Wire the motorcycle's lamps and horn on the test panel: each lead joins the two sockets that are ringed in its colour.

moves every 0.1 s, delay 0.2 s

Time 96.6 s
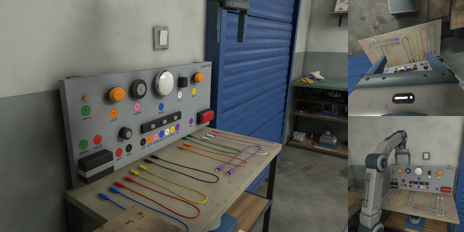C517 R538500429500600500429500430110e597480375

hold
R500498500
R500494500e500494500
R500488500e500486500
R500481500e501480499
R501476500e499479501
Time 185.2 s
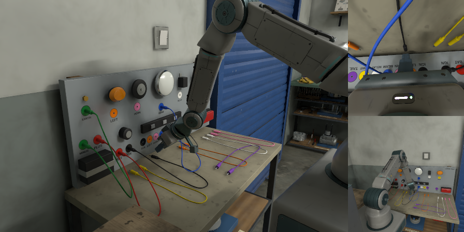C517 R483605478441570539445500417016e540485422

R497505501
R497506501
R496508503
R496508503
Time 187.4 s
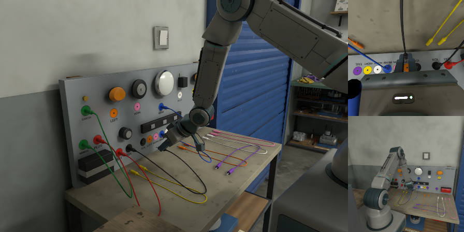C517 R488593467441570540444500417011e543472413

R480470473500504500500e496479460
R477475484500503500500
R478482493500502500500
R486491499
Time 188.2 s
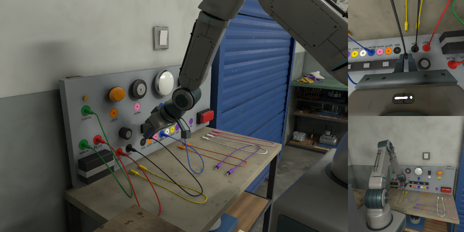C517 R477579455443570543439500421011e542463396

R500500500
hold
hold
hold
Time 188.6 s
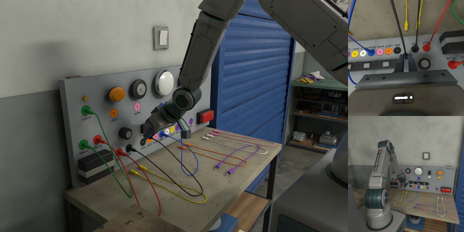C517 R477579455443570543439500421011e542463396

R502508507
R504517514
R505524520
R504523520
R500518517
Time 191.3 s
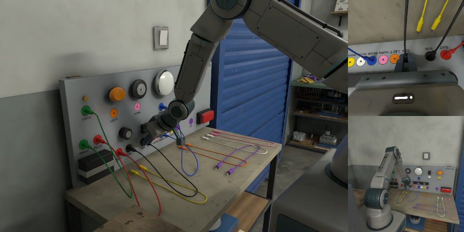C517 R473591470443570543439500421011e537475409

hold
hold
hold
R502499499
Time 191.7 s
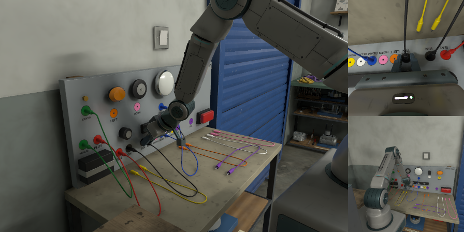C517 R474590469443570543439500421023e538475409

R508493494
R516485487
R525478480
R531474477
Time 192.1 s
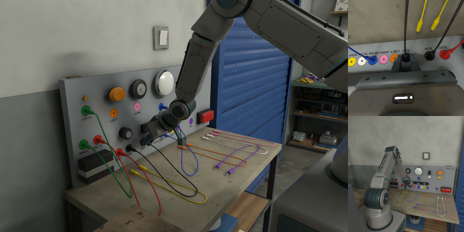C517 R476589468443570543439500421023e540471407

R537473482499501500500
R542474490
R545478506e532476500
R545482519500501499500e533482509
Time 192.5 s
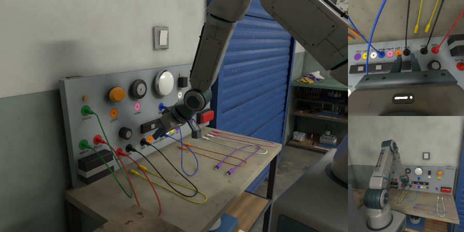C517 R490578460443570543439499421023e550458402

R544485528e534487516
R543488532500501500500
R537498537500501500500
R528510541500502500500
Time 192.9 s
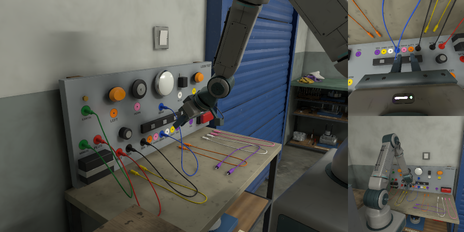C517 R508570468444570544438500422023e564452407

R513524541
R500534538
R492540535500501500500
R490540532
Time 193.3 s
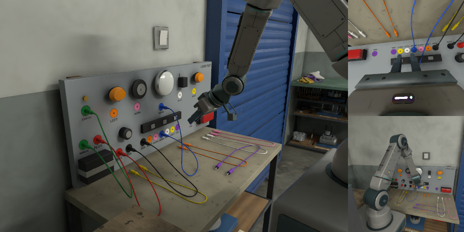C517 R517576485445570545436500423023e566460421

R492533526500501500500
R493525520
R496514511
hold
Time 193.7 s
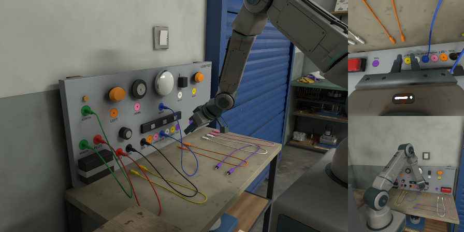C517 R514591497446571545436500423023e561474432

R500499500
hold
hold
hold
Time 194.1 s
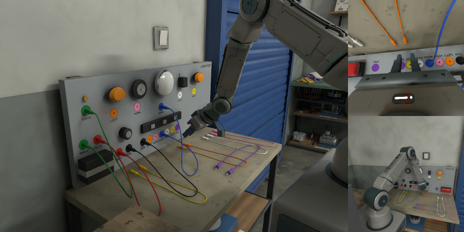C517 R513594499446570546436500424023e561476433

R496511504500498500500
R491523508500496500500
R489532510500496500500e491531515
R490531509500496500500e490530513
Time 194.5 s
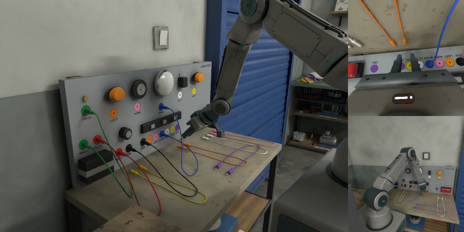C517 R511598501445571544438500422023e560480436

R494526504e492525510
R499519502
R501510500
hold
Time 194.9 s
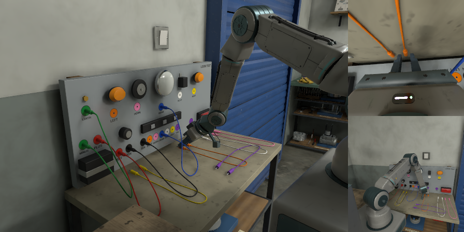C517 R508609503443571542440500420023e557490440

hold
R499500500500500500477
hold
hold
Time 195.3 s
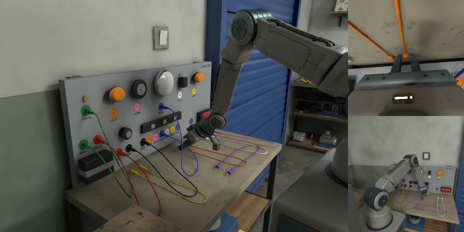C517 R508610503443571542440500420021e556491440

hold
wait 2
R503488498
R505474496
R508462492
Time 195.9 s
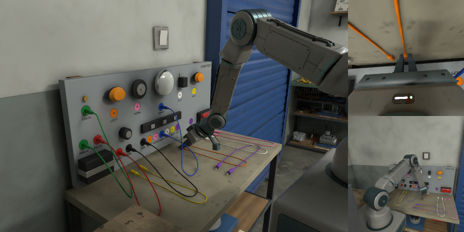C517 R509607503443570542440500420011e557490440

R510457487
R513454481
R515453477
R515454475
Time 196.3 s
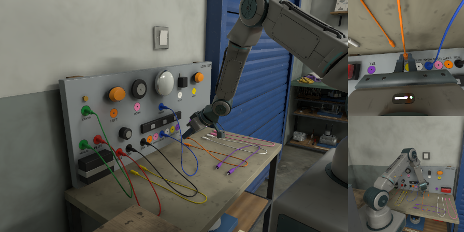C517 R513591498443571543440500420011e563474433

R514454474500500500500
R511455472
R506457470
R492465467
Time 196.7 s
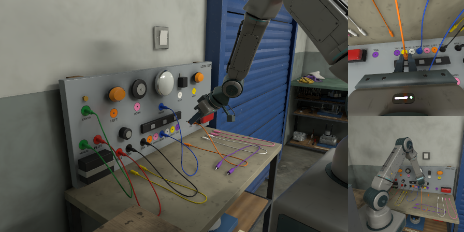C517 R519572487443570543440500420011e572456420

R477475464
R464488464
R458496466
R456501468500501500500
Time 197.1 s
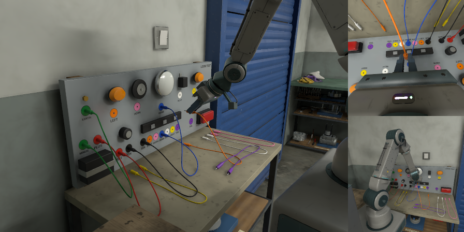C517 R511561472443570543440500420011e573447406

R456501469
R455501468
R455500468e469507469
R456501468
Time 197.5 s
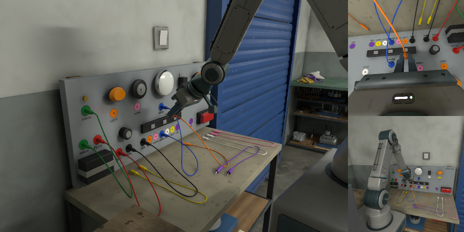C517 R493561458444570543439500420011e561449396

R456501468
R457501470
R458502471501500500500
R464505478
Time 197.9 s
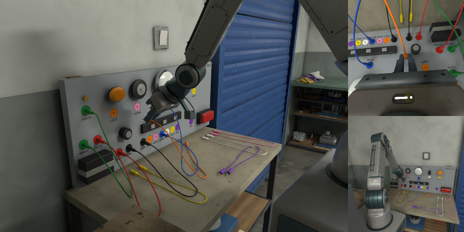C517 R475562445443571543439500420011e549452383

R473507486
R486506495
R496502499
hold
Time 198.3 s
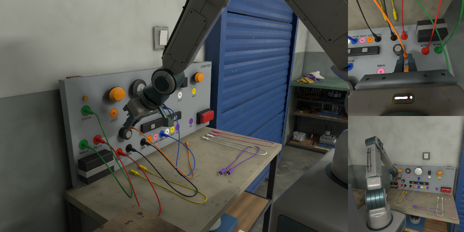C517 R463564438444570543439501420011e541458375

hold
hold
hold
hold
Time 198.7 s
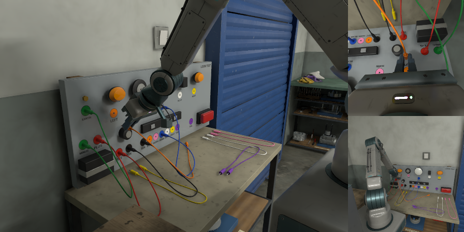C517 R463564438443570543439500420011e541457375

hold
R496489503
R492478505499500500500
R489476507
R489482508
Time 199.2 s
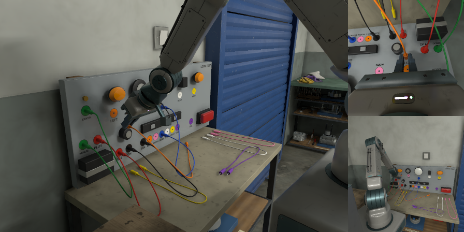C517 R462560439443570543439500420011e543456376

R489490508
R491496507
R492499507
R493501506
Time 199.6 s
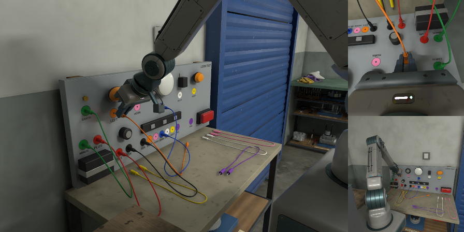C517 R457555442443571543439500420011e544456378

R495500504
hold
hold
hold
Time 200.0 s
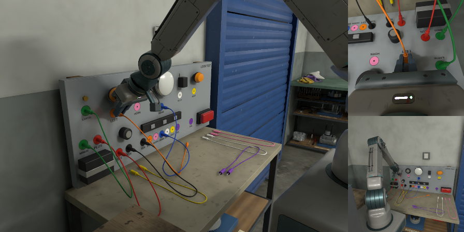C517 R456555443444571543439500420011e543457380

R495500503
R492500506
R490500507
R490500507
hold
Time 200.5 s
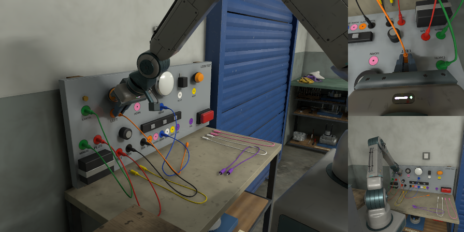C517 R454555444444571542439500421011e542458381

hold
R497500501
R501500498
R502500498
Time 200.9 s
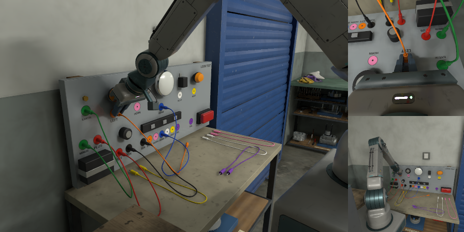C517 R454555444444572542439500420011e542458381

hold
hold
R502500499500500500512
hold
hold
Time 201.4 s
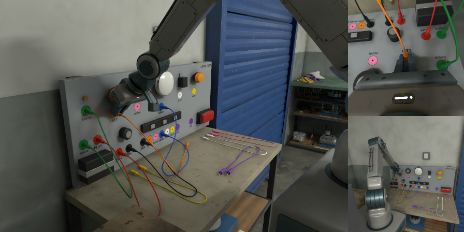C517 R454555444443570543439500420011e542457380

hold
R504496497
R512488490
R523482483500501500500
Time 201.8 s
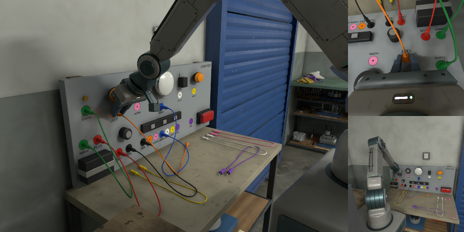C517 R455555443444571543439500420023e543457380

R533482478500504500500
R539490489500507500500
R542502511500510500500
R543512532500511500500
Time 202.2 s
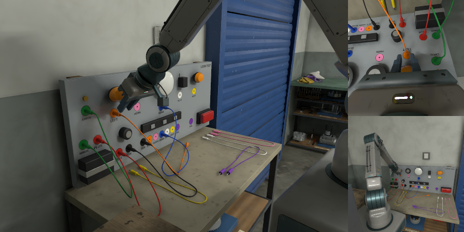C517 R465548437445570545437499422023e552449370

R542516541500511500500
R540515541500511500500
R539514541500511499500
R538514541500511499500
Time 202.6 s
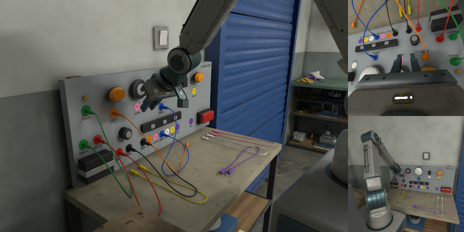C517 R483553450452570553426499433023e552449375

R539515542500511500500
R539516542500511500500
R538516542500511500500
R534520541500511500500
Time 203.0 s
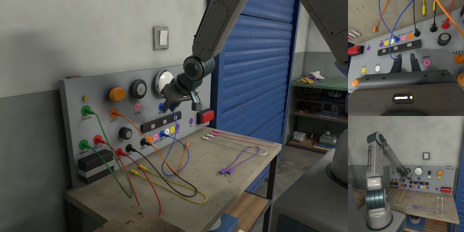C517 R499559467461570559416500446023e551452385

R529526541500512500500
R522533540500512500500
R514539538500511500500
R508542535500511500500
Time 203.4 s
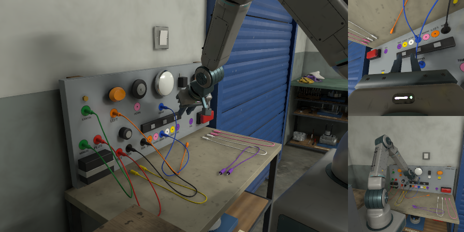C517 R512569485472571565408499460023e545460397

R505543533500510500500
R503539529500509500500
R503533524500508500500
R502521516500505500500
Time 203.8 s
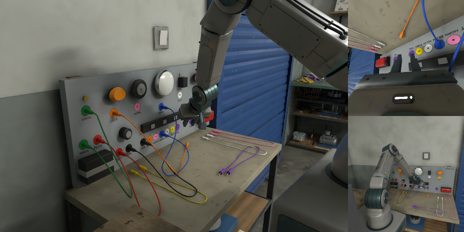C517 R515586500482571568403499475023e535478408

R501509507
hold
R500500499
hold
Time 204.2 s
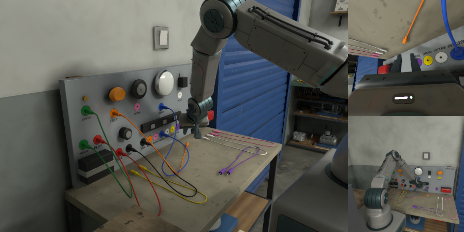C517 R515594506486571569402499481023e532484411

hold
R500511506500504500500
R499523512501507500500
R498531514501508500500
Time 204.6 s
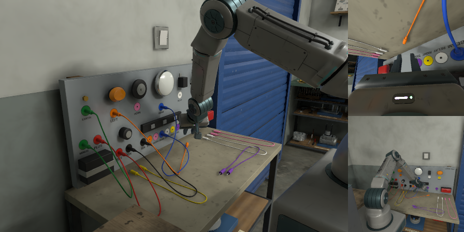C517 R515594506486571569402499481023e531486411

R498531512500507500500
R500526507
R500519503
R501510500
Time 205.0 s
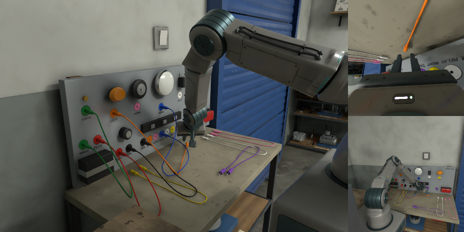C517 R514607511493571570400499491023e525501412

hold
hold
hold
R500499500500500500477
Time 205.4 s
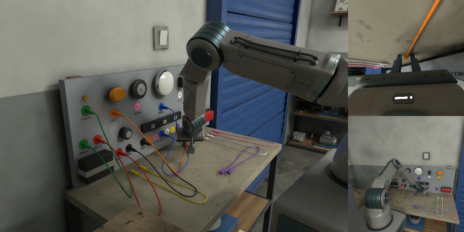C517 R515610511494571570400499492023e524503412

hold
hold
hold
hold
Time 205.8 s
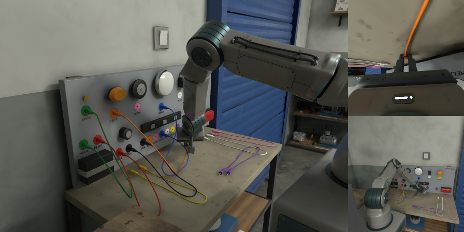C517 R515610511494571570400499492011e524503412

hold
R506497496500496500500
R512494491500491500500e514478510
R517491485500487500500e522471516
R519492480500484500500e528468519
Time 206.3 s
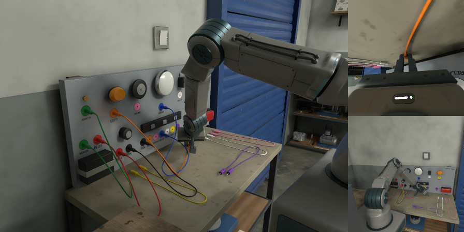C517 R517609509490571570401500486011e527499414

R523492474500482500500e531469519
R526493468499481500500e530472517
R528494464499481500500
R527495462500480501500
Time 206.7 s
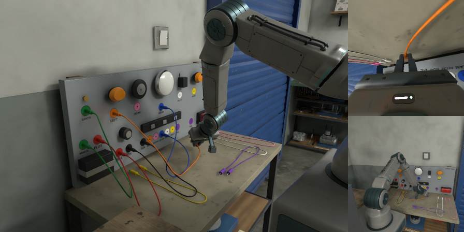C517 R526606499473570566407500462011e538486421

R524493459500480501500
R518489456499480500500
R505483453499483500500
R491478452500486500500e503475478
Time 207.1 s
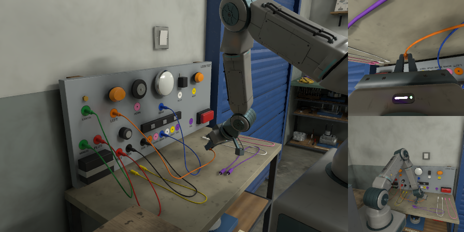C517 R537601480454571554424499435011e548478425

R479474454500489500500e498472468
R472473457500491499500
R467472463500493500500
R462472470500494500500
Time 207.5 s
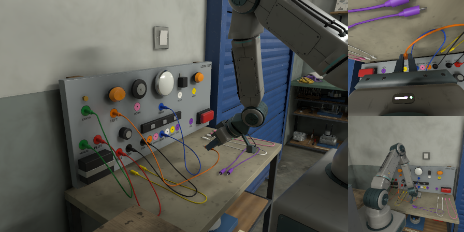C517 R530592463447570547434500425011e549467414

R456474486500495500500
R452477501
R451483515
R453487521
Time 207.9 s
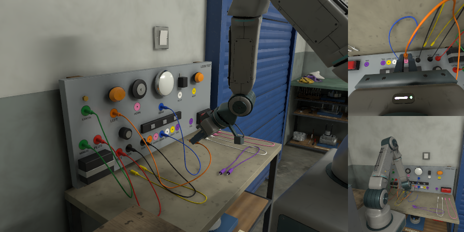C517 R512581456444570543439500421011e551457401

R459494524500499500500
R466500524
R472504522
R476504518e489513507
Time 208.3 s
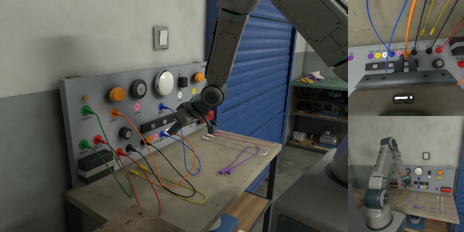C517 R495578465443571543439500420011e549460403

R486502511e492509503
Re496504500
hold
hold
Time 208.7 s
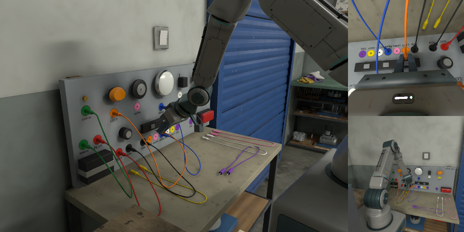C517 R488579470443571543439499420011e546464405

hold
hold
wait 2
R498510502
R495519504
